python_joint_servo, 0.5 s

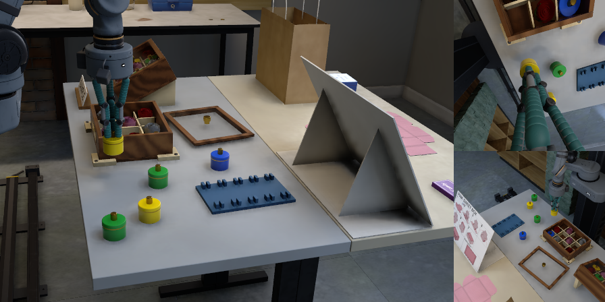R joints 65 -99 21 133 -8 29 -91, 351 8 917, 1 0 -100, 88 47 1, 11. Torso joints 775. Base. Camera 231 -1197 1435, 28 86 -42, 96 -29 5
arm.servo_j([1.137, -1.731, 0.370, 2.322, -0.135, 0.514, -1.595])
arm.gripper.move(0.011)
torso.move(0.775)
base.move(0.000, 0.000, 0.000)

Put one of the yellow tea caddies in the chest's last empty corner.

arm.servo_j([0.913, -1.749, 0.378, 2.171, -0.186, 0.684, -1.462])
arm.gripper.move(0.000)
